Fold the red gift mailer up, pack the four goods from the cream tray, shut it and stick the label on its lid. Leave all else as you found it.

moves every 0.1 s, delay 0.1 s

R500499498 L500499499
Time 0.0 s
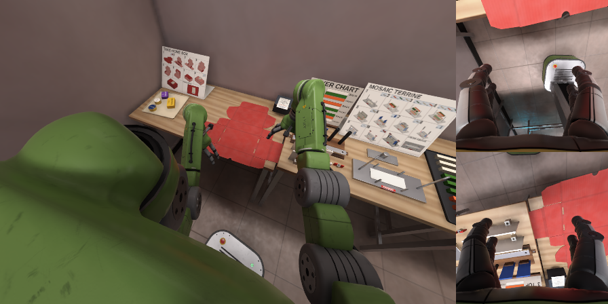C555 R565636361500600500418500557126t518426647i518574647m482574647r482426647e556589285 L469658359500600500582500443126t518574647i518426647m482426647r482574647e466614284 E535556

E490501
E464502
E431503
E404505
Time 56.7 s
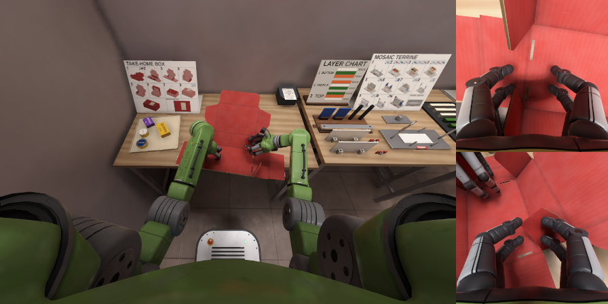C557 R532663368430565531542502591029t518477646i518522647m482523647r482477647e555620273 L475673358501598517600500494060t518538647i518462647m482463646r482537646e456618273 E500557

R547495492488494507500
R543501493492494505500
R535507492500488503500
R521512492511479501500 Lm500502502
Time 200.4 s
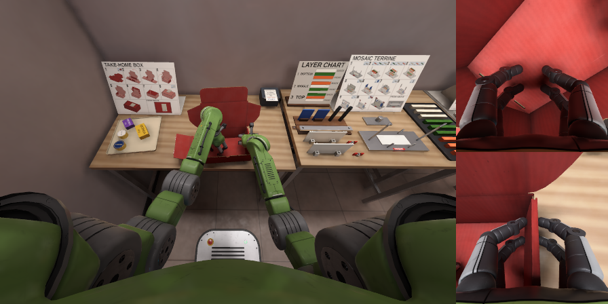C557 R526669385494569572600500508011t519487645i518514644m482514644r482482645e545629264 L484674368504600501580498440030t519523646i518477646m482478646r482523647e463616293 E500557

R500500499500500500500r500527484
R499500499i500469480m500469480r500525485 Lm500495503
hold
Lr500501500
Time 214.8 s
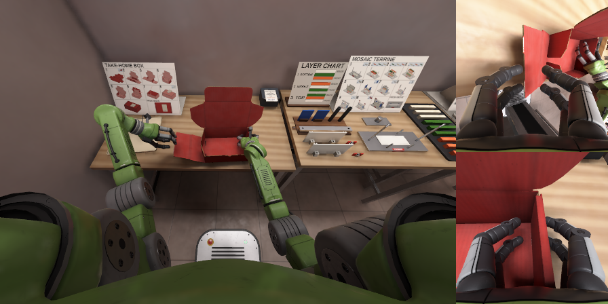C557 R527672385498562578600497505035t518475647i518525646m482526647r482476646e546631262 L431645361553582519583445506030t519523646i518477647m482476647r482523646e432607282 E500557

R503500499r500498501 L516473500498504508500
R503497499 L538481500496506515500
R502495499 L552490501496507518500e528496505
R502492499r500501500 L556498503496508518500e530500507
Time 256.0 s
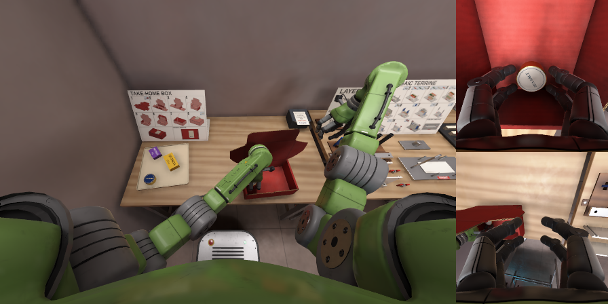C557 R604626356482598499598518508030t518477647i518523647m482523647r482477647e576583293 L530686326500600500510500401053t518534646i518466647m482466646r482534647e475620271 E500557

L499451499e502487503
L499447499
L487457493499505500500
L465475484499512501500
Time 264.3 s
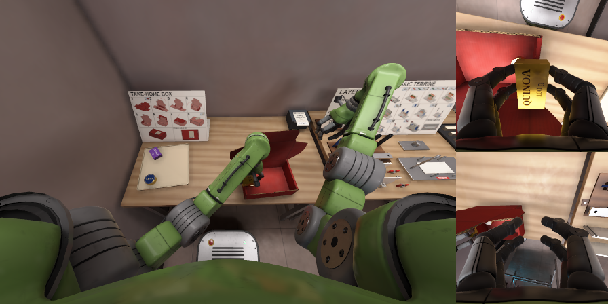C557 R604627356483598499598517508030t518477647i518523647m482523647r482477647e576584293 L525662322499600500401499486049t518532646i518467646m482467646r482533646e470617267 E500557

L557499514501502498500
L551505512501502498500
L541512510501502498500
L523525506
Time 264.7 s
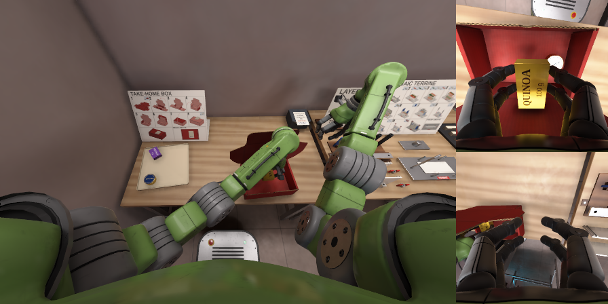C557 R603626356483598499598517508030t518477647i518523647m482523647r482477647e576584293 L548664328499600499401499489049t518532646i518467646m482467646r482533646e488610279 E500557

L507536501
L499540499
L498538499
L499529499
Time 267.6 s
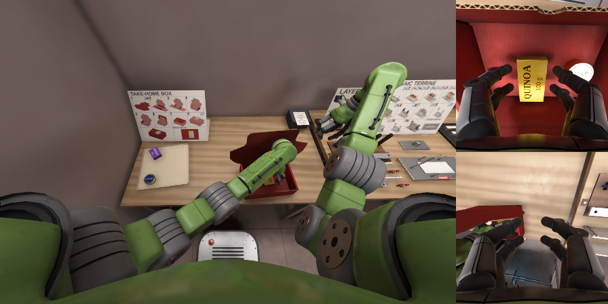C557 R603627356482598499598518508030t518477647i518523647m482523647r482477647e576584292 L552679329501600500401501490065t518541646i518460647m482459646r482541647e492615280 E500557

L480456494500499501500
L455478487499497501500
L437494482499496501500
L432499481499495501500
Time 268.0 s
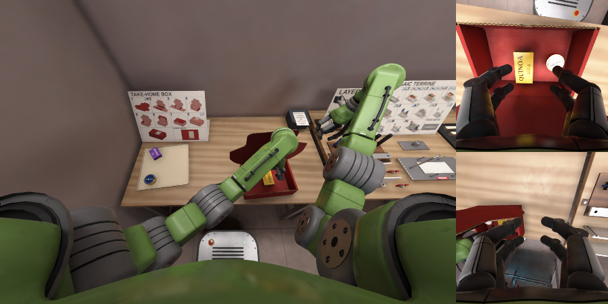C557 R603627356482598499598518508030t518477647i518523647m482523647r482477647e575585293 L543662327501600501401501488065t518541646i518459647m482459646r482541647e484614276 E500557

L432500482499494501500
L432501485499493501500
L432501489499491502500
L432501494499489502500e469505475
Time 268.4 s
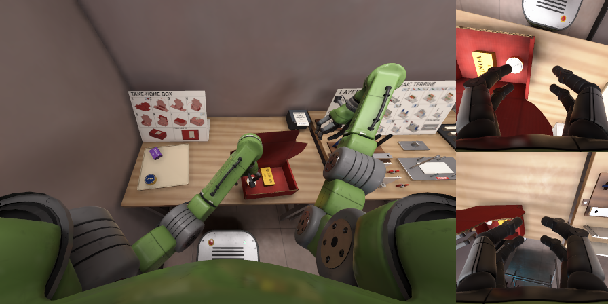C557 R604627356482598499598518508030t518477647i518523647m482523647r482477647e577585293 L514662320502600501402502480065t518541646i518459647m482459646r482541647e464619263 E500557

L432502503499489501500e477505481
L433503515499491501500e486504492
Re500499501 L435504524499493502500e493504504
L437505529500494502500
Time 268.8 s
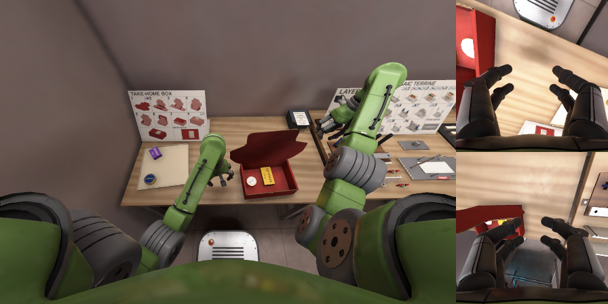C557 R604626357482598499598518508030t518477647i518523647m482523647r482477647e576584293 L485662322502600500406502465065t518541646i518459647m482459646r482541647e453620254 E500557

L439505532500495501500
L439505532500495501500
L438505532501494501500
L438504532501494501500
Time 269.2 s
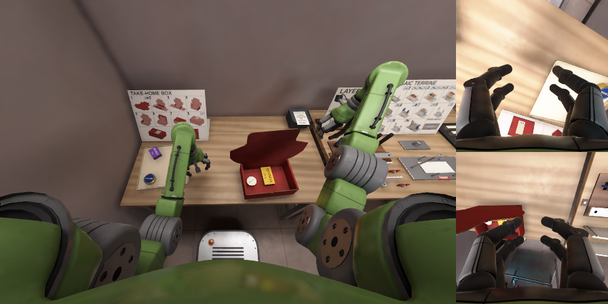C557 R604626356482598499598518508030t518477647i518523647m482523647r482477647e576583293 L459663335501600499409501458065t518541646i518459647m482459646r482541647e451621262 E500557

L438504532501495502500
L438504532501495502500
R499499499 L438504532501495501500
L438504532501495501500
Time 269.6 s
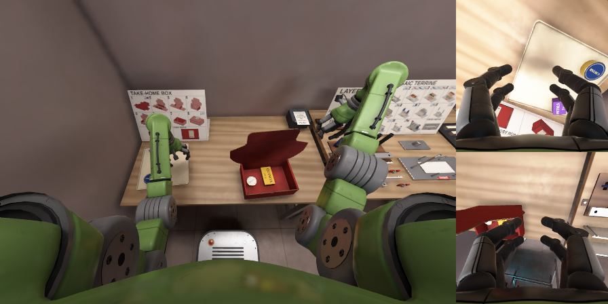C557 R604626356483598499598518508030t518477647i518523647m482523647r482477647e576583293 L432666350501600499413500451065t518541646i518459647m482459646r482541647e444621276 E500557

L439504532501495501500
L439504532502494501500
L443507529502495502500
L451513525502496502500
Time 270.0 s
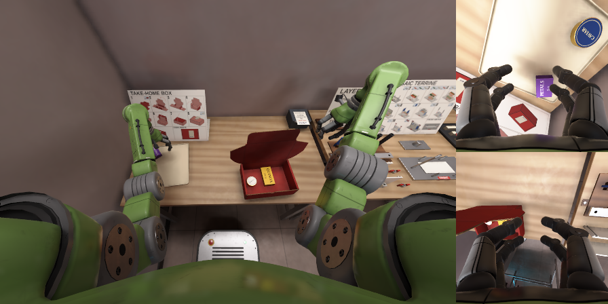C557 R604626356483598499598517508030t518477647i518523647m482523647r482477647e577583292 L406668364502600499417501444065t518541646i518459647m482459646r482541647e432615293 E500557

L466513517502497501500
L484506507
hold
hold
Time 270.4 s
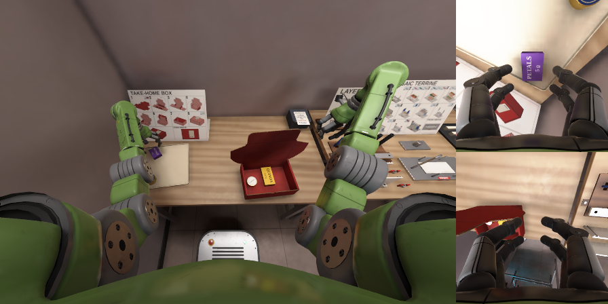C557 R604626356483598499598517508030t518477647i518523647m482523647r482477647e577583292 L392673372501600499420501440065t518541646i518459647m482459646r482541647e424610302 E500557

hold
L500499499500500501500
L500501499t500503500i500497500m500497500r500503500
L499509499500499500500
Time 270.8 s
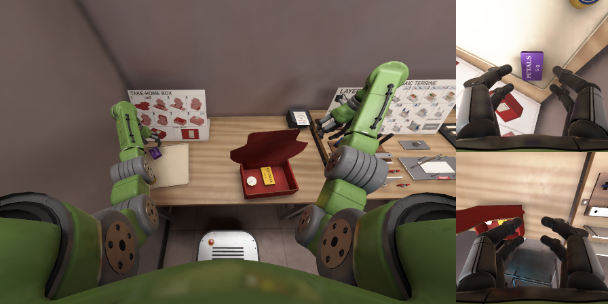C557 R604626356483598499598518508030t518477647i518523647m482523647r482477647e577583293 L391673372500600500420500440065t518541646i518459647m482459646r482541647e424610302 E500557

L499517499500498500500i500497500
L499520499500498500500
L500519499
L500519499
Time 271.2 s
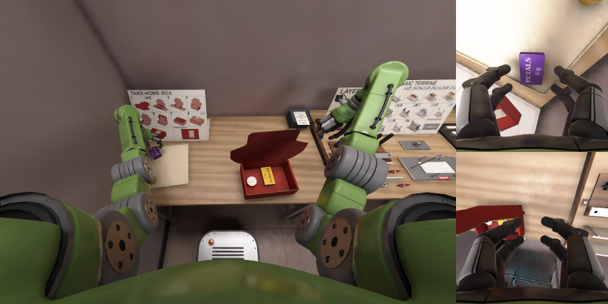C557 R604626356483598499598517508030t518477647i518523647m482523647r482477647e577583292 L391679372500600499421500439071t518543646i518457647m482457646r482544647e424611302 E500557

L500518499
L501511498
hold
hold
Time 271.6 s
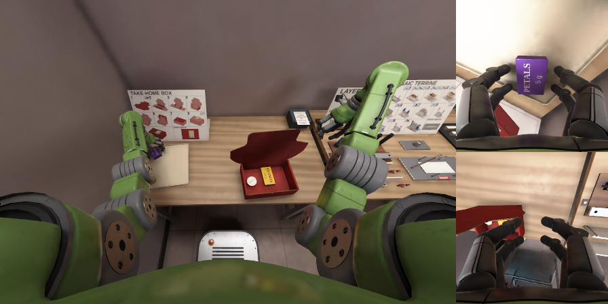C557 R604626356483598499598517508030t518477647i518523647m482523647r482477647e577583292 L391686372500600499421500439071t518544646i518456647m482456646r482544647e423612303 E500557

hold
L500499499
Lt500497500i500503500m500503500r500497500
Lt500495500i500505500m500505500r500495500
Lt500495500
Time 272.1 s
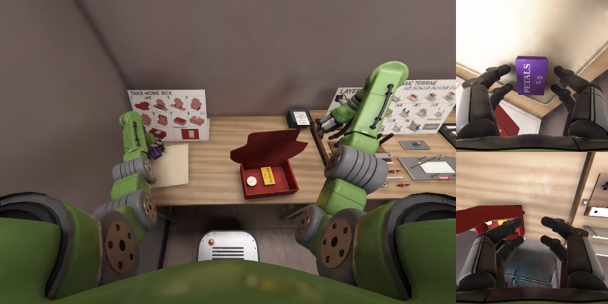C557 R604626356483598499598517508030t518477647i518523647m482523647r482477647e577583292 L391686372500600500421500439069t518542646i518457647m482457646r482543647e423612302 E500557

Lt500495500i500505500m500505500r500495500
Lt500495500i500505500m500505500r500495500
Lt500495500i500505500m500505500r500495500
Lt500495500i500505500m500505500r500495500
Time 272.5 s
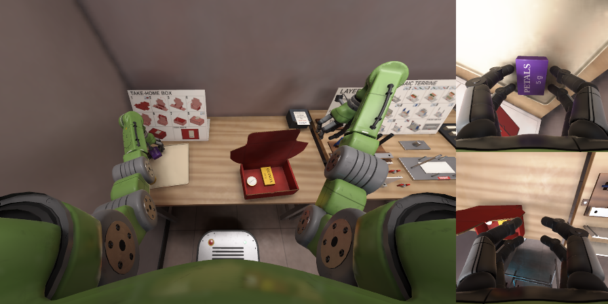C557 R604626356483598499598517508030t518477647i518523647m482523647r482477647e577583292 L391686372500600500421500439057t518536646i518463647m482463646r482537647e423612302 E500557

Lt500495500i500505500m500505500r500495500
Lt500495500i500505500m500505500r500495500
Lt500495500i500505500m500505500r500495500
Lt500501500i500501500m500499500r500495500
Lt500497499i500506499m500505499r500495499
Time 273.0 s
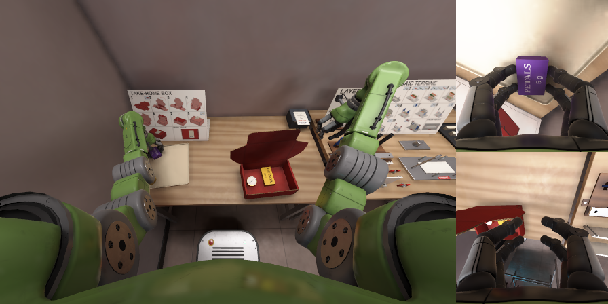C557 R604626356483598499598517508030t518477647i518523647m482523647r482477647e577583292 L391686372500600500421500439047t518531647i518468647m482468646r482532647e423612302 E500557

Lt500491498i500514497m500513497r500487497
Lt500485496i500521494m500521494r500481494
Lt500485496i500521494m500521494r500480494
Lm500520495
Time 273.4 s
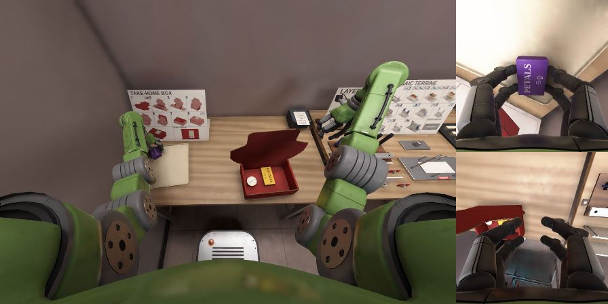C557 R604626356483598499598517508030t518477647i518523647m482523647r482477647e577583292 L391686372500600500421500439044t518530646i518469646m482469646r482530646e423612302 E500557

hold
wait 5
L500496499
L500480499
L503464498
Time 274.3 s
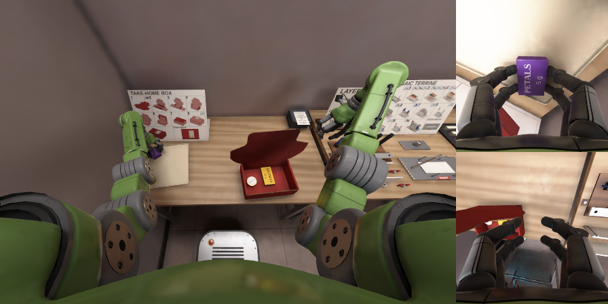C557 R604626356483598499598517508030t518477647i518523647m482523647r482477647e577583292 L391685372500600500421500439044t518529646i518470646m482470646r482529646e424612302 E500557

L516461490500501500500e510505490
L531466481500503500500e518513482
L545478474500504500500
L554489469499505499500
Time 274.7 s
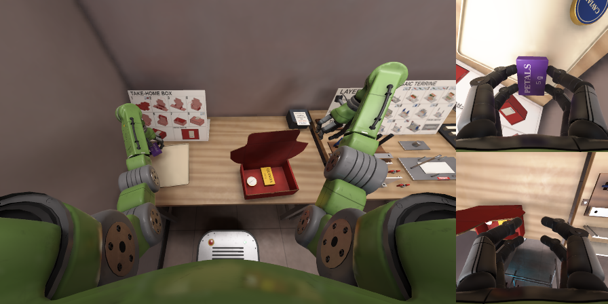C557 R604626356483598499598517508030t518477647i518523647m482523647r482477647e577584292 L400670367499600501419500441044t518529646i518470646m482470646r482529646e429616296 E500557

L559495466498506499500
L559495467499506499500
L559496467499506499500
L558496467498506499500
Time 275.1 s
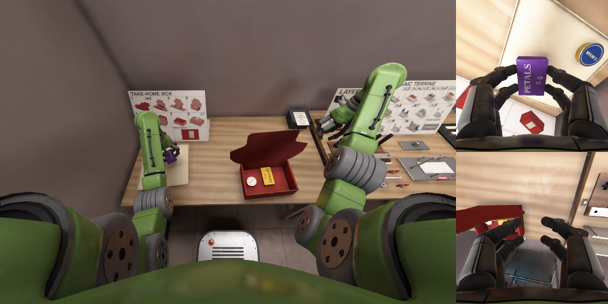C557 R604627356482598499598518508030t518477647i518523647m482523647r482477647e576584293 L425668353499600502415500448044t518529646i518470646m482470646r482529646e441623281 E500557

L558495467498506499500
L558495467499506499500e515502471
L558496466499505499500
L559496466498505499500
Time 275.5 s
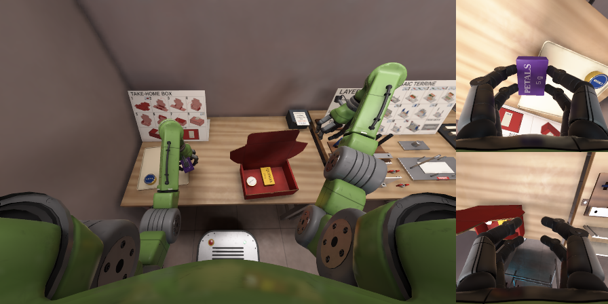C557 R604627356482598499598518508030t518477647i518523647m482523647r482477647e576584293 L451665339499600501410500456044t518529646i518470646m482470646r482529646e449624266 E500557

L558495467499506499500
L558495467499506498500
L559496468499506498500
L560496470499507499500e506495496
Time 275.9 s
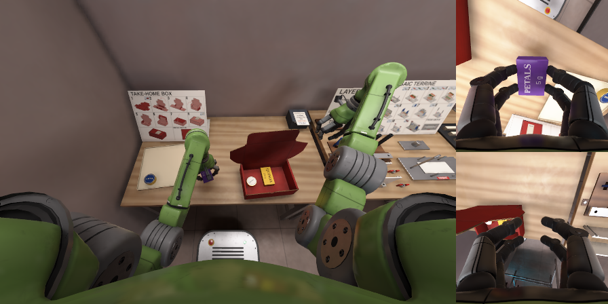C557 R604626356482598499598518508030t518477647i518523647m482523647r482477647e576584293 L480663324499600501407500464044t518529646i518470646m482470646r482529646e453621254 E500557

L562497479499508499500e513497508
L564497490499510499500e521496519
L565499500499511499500e529494526
L566499506499510498500
